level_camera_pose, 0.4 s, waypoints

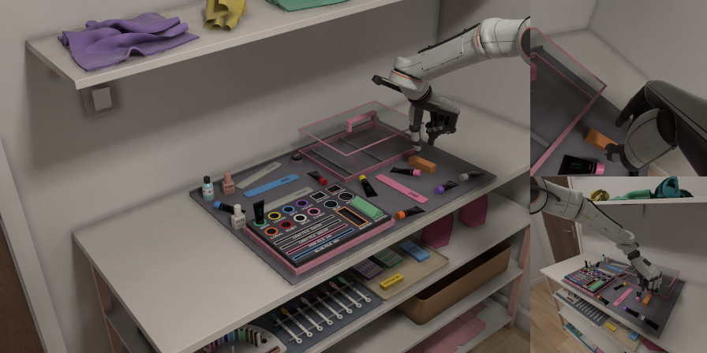R 422 838 1514, 0 100 0, 76 0 65, 20, tips 21 37 177, 22 96 178, 9 61 106, -14 57 94, -31 55 84. Base. Camera 931, -2 52 85, 100 5 0
R605709629500600500576500565020t500500500i500500500m500500500r500500500l500500500 B500500500

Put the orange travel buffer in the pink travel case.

R603723631500600500575500566020
